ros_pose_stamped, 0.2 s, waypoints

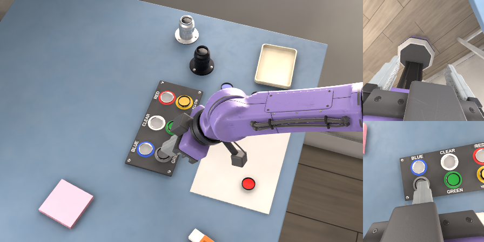R 677 -421 28, 43 -35 -83, -63 -77 0, 0. L 404 -40 172, 0 0 -100, 0 -100 0, 94. Camera 874 168 1077, -19 -51 -84, -93 37 -1
right_pose: {position: {x: 0.6765, y: -0.4211, z: 0.0280}, orientation: {x: 0.901, y: -0.322, z: 0.274, w: 0.098}}
right_gripper: {position: 0.0000}
left_pose: {position: {x: 0.4045, y: -0.0405, z: 0.1717}, orientation: {x: 1.000, y: -0.002, z: 0.001, w: 0.000}}
left_gripper: {position: 0.0940}

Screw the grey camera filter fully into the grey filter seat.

right_pose: {position: {x: 0.6848, y: -0.4135, z: 0.0247}, orientation: {x: 0.901, y: -0.322, z: 0.274, w: 0.097}}
right_gripper: {position: 0.0002}
left_pose: {position: {x: 0.4042, y: -0.0413, z: 0.1716}, orientation: {x: 1.000, y: 0.001, z: 0.000, w: 0.000}}
